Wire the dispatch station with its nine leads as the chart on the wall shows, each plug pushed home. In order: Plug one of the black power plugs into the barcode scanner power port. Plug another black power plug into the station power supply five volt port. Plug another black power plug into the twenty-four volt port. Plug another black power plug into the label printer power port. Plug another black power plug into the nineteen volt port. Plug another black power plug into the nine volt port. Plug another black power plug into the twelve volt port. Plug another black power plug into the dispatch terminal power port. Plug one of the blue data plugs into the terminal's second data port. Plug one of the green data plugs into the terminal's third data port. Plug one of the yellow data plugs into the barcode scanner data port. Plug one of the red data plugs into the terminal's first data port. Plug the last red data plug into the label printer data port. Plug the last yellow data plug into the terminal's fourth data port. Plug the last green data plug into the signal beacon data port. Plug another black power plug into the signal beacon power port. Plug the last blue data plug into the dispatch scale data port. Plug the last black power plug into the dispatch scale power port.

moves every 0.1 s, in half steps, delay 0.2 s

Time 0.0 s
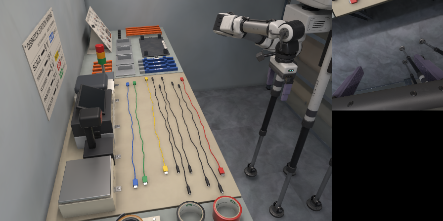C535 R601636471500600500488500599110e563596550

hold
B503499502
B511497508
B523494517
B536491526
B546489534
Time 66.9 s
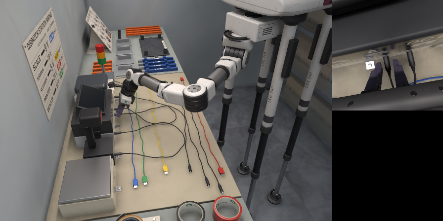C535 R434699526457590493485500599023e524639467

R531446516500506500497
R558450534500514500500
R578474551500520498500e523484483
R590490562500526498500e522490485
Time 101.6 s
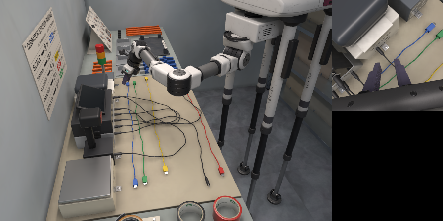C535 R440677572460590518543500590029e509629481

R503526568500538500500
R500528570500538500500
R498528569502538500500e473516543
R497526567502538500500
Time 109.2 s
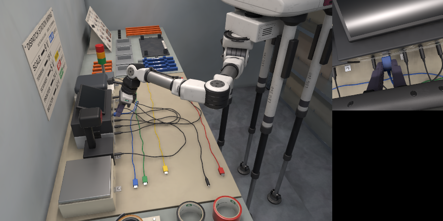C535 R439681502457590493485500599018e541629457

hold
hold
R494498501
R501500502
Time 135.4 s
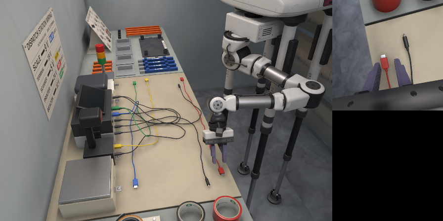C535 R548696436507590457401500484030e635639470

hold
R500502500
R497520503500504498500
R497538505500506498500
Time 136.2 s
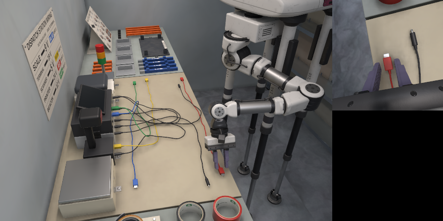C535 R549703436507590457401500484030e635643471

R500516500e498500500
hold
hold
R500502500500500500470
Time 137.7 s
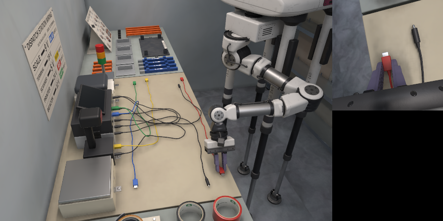C535 R549706436507590457401500485018e635644472

R456400514498522500500e477446476
R444402518500526500500e467450474
R431410521500530500500e456456467
R423422523500534500500
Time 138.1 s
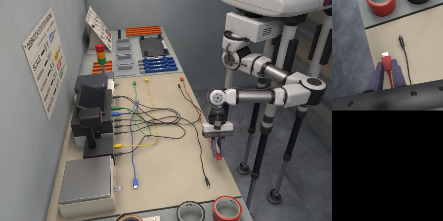C535 R545689438504590457400500492018e633634468

R417448528500538500500
R413466529500540500500
R411482529500542500500e443490470
R411492529500540500500e441492472
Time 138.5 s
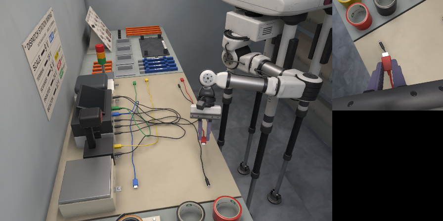C535 R528670443493590457402500518018e623626461

R413500531500540502500e442496476
R413506531500540502500
R415510531500540500500
R413508531500540500500
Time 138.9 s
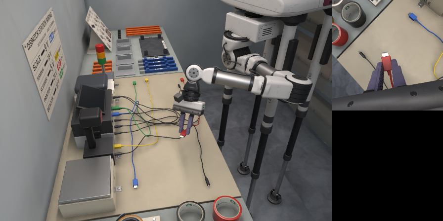C535 R510668449481590461411501545018e610625456

R413508531500540502500
R415508531500540502500e437506487
R415508531500540500500e435504489
R415508531500540500500e434508491
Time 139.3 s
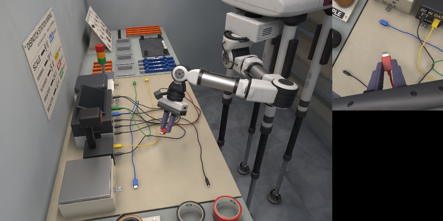C535 R492669456470590468428501569018e597627451

R414510533500540502500e438510494
R416510534500540502500
R416512534500540500500
R417512532500540500500
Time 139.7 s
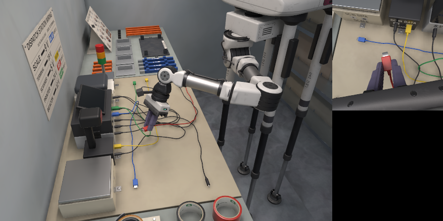C535 R474671463462590478450501587018e583628449

R423514529500538502500
R434512526500532502500e450508505
R461506516500518502500
R485500505
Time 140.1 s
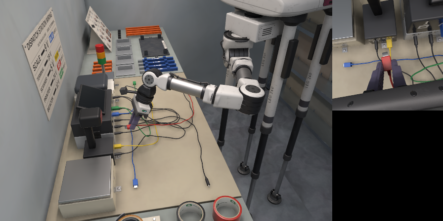C535 R459674469458590488474501597018e569631450

hold
hold
hold
R495508532e487496503
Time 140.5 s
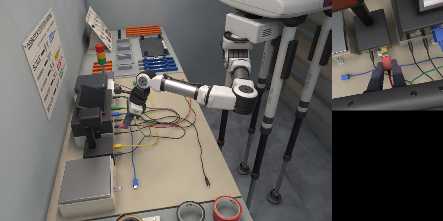C535 R452675471456590493485501599018e565631450

R488516561e470498505
R479520579e459502507
R476524575502500500500e455512510
R470518557e456508510
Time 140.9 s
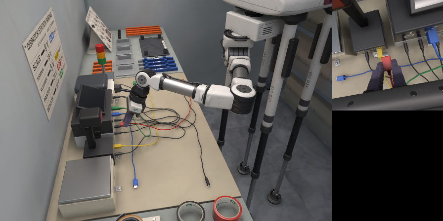C535 R451676477456589493485501599018e562630451

R469518534
R472512514
R473502502
R476498496
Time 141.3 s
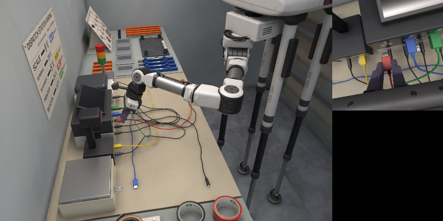C535 R446680489456589493485500599018e553632453

R478498497
R478498497
R474498496
R476500496
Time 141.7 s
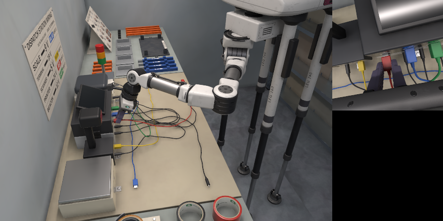C535 R441681489457590494485500599018e548633454

hold
hold
R494500499
R502500500
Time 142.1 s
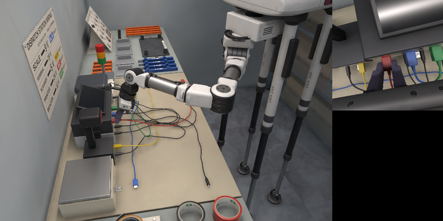C535 R439681489458590494485500599018e546633455

R503500503
hold
hold
R501498502500502500512
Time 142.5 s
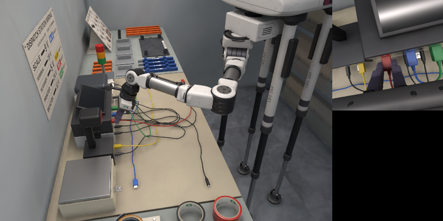C535 R439681489456590493485500599018e548633455

hold
hold
hold
hold
R502500500
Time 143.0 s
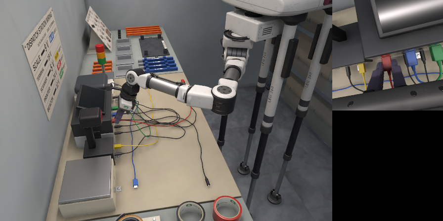C535 R439681489456589493485500599022e548633454

hold
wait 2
R509470506e502478499
R519440515500504500500e510462494
R533422536500512500500
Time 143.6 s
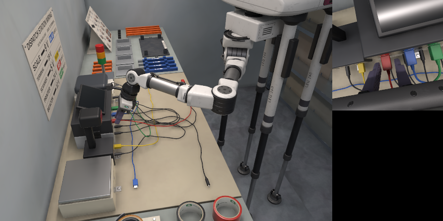C535 R440681489456589493485500599030e548633454

R541426561500518500500
R547440581500524500500e509472498
R551456590500528498500e504478499
R553472597500530498500e500486500
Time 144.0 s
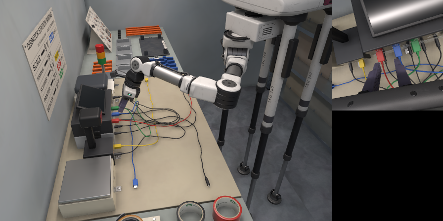C535 R446667497455589496492500600030e550626454

R556482601500532498500e496490501
R558492602500532500500e491494504
R558498602500532500500e487498503
R556500601500532498500e475498509
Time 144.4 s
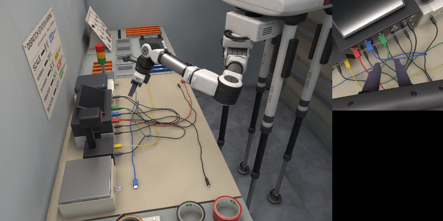C535 R457660516456590506513500599030e550622454

R556500601500532498500e466500513
R558502602500532498500e464498512
R561500600502532499500e459496519
R559500600500532500500e449494525
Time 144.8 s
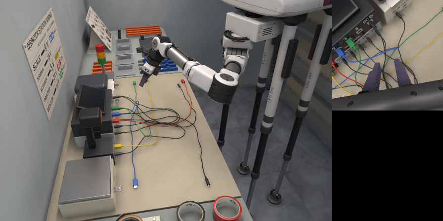C535 R469660537459590515535501594030e545622455

R558500602500532500500e442494528
R558502602500530498500e437490532
R559500600500530498500e433486540
R559500600500532500500e429484549
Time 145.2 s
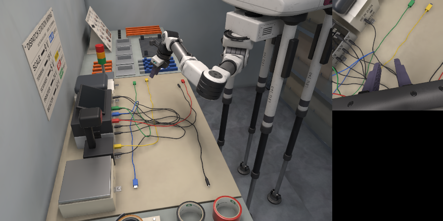C535 R480660555462590523553501585030e535620460

R559500600500532500500
R561500600500532498500
R561500600500532498500
R561504599502532500500e429486586
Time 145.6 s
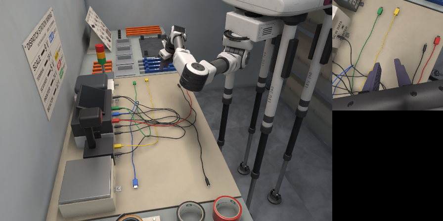C535 R494660579470590531573501569030e520617471

R559510598502530500500e432488589
R557524591500530500500e437496592
R550540584500528500500e445510588
R541556571500522498500e455520578
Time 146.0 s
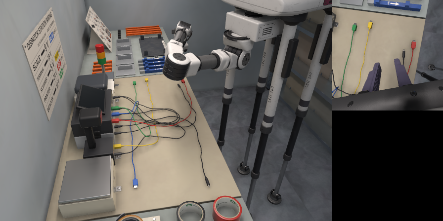C535 R505660597477590537585500553030e505614488

R534566557500518498500e466528568
R528574546500514500500e471538555
R524580536502512500500e479546546
R521582532502510500500e484546543
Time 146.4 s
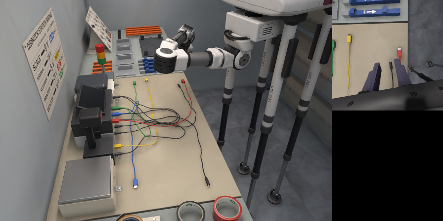C535 R515670614484590540593500537030e495617505

R518582529500510500500e485544538
R514574526500508500500
R511560521500506500500
R507534512
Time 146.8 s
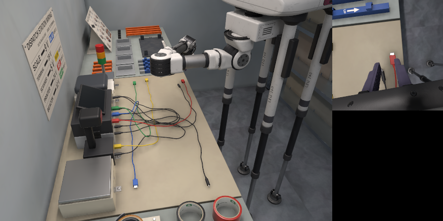C535 R520689622488590541596500528030e491626515

R503512503500502500500
hold
hold
R501518496500504500500
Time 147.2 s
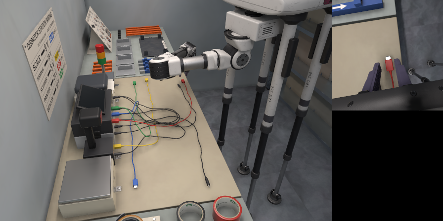C535 R522697625489590542597500525030e490632519

R502536490500506500500
R502540492502506500500
R501532496e502514492
R500528498
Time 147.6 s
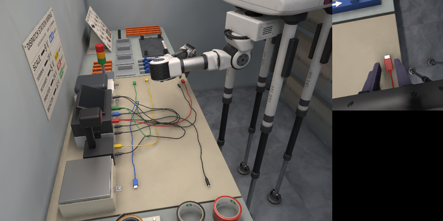C535 R522701624490590542597500522030e490634518

R500524500
R500516500
hold
hold
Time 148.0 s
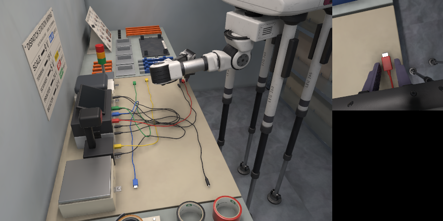C535 R522707623491590543598500521030e491637517

R498502500498500500470
hold
R500502500500500500500
hold
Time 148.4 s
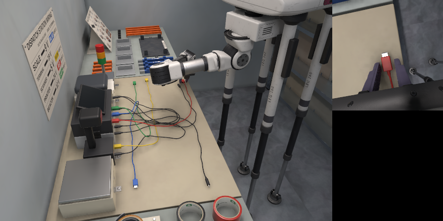C535 R522707623491590543598500521029e491638517

hold
R500502500
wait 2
R498468500
R492436498500496500500
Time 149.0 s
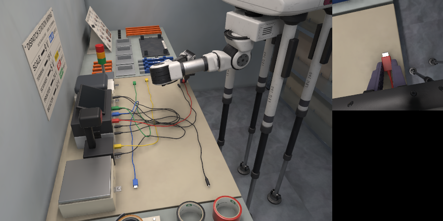C535 R522707623491590543598500521018e491638517

R473420492500486500500e502448484
R452424485500476500500e504448472
R433438480500468500500
R421454477500464500500
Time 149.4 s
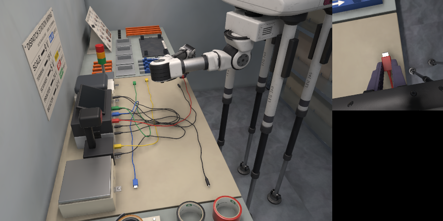C535 R520697623489590542597500525018e491632515

R418470475500462500500e512482468
R416480474500460500500e510482474
R418488475500460500500e508488481
R416492472500460500500
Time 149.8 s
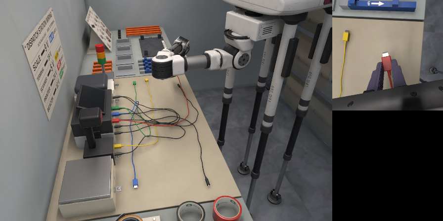C535 R504687618479590538588500548018e493625508

R418494473500460502500
R418498473500460502500
R418500473500460500500e502498499
R418500473500460500500e500496498
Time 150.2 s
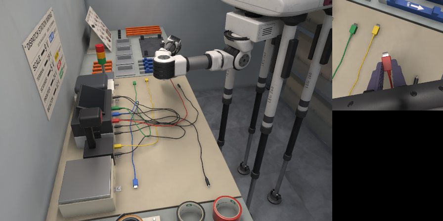C535 R487685613469590531570500571018e494624504

R420500473500460500500e499494504
R420500473500460502500
R420504471500460502500
R420502473501462502500
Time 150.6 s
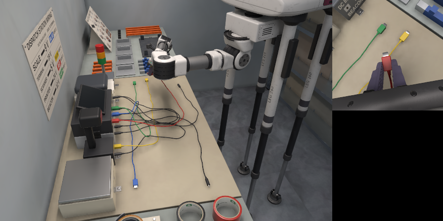C535 R470684607462590521547500588018e495624504

R420510471500462500500e493504513
R420514471500460500500e492506519
R422520472500460500500e493508523
R424528472500462502500e490516524
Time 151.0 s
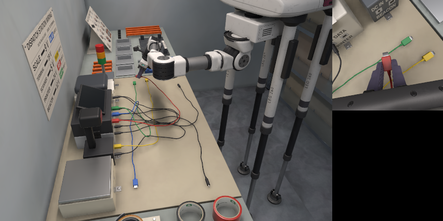C535 R454686601457590509521500598018e494625506

R428526475500464502500e490518526
R439524480500470502500e490512526
R466522488500482500500
R487506495
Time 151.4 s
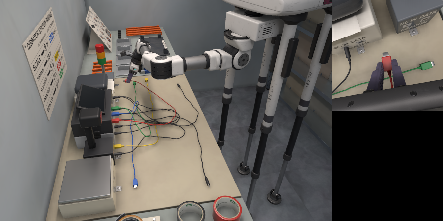C535 R439689596456590498496500600018e492627511

hold
hold
hold
hold
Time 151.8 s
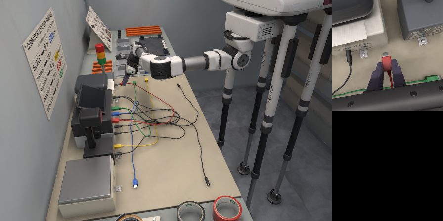C535 R433693594456590493485500599018e491629513

hold
R500500502
hold
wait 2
R503508478
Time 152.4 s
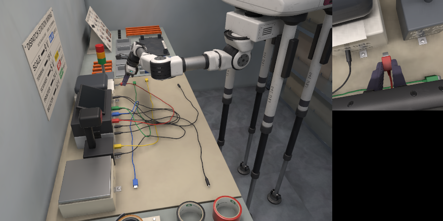C535 R433693594456590493485500599018e491629513

R504518458
R500522447500500502500
R495522452
R486518462e510502476
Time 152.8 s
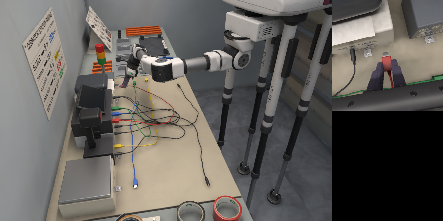C535 R433695588456590493485500599018e492630510

R479516475
R477508486
R477504493
R479498495
